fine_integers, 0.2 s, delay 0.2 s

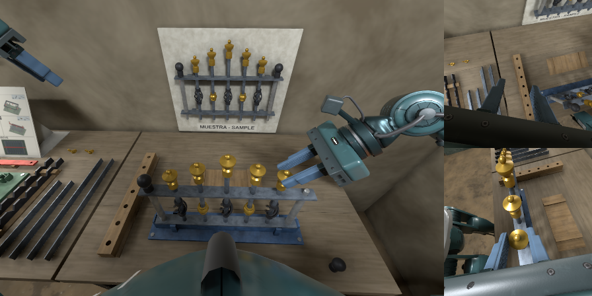R 336 -135 281, 2 71 -71, 100 -3 0, 32. L 487 375 424, 39 -18 -90, -45 -89 -1, 44. Base. Head 0 43. Camera 112 0 567, 73 0 -69, 0 -100 0
33633,-13511,28067,-17863,-17400,-7387,3190,48663,37536,42401,28966,-6907,6582,4389,0,0,0,-17,7551

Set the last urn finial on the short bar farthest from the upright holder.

33642,-13554,27205,-17858,-17402,-7404,0,48657,37538,42403,28966,-6908,6583,4389,-2,-2,1,-12,7548
